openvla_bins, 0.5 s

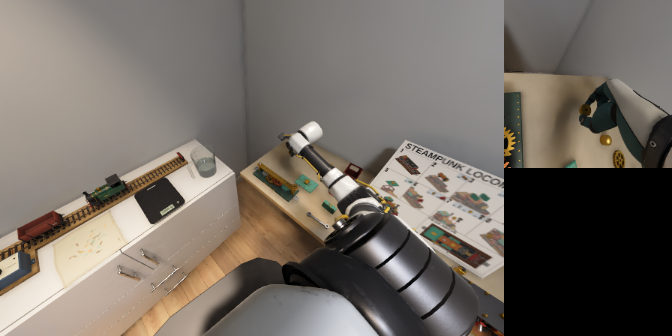R 201 -81 866, 0 66 75, -6 -75 66, 10, tips 16 30 124, 15 66 125, 6 45 62, -10 42 56, -22 42 51. Base. Head -34 48. Camera 677, 0 -67 -75

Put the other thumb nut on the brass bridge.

50 138 99 128 84 78 0 128 128 128 128 128 128 128 128 128 128 128 128 128 128 128 128 128 128 128 128
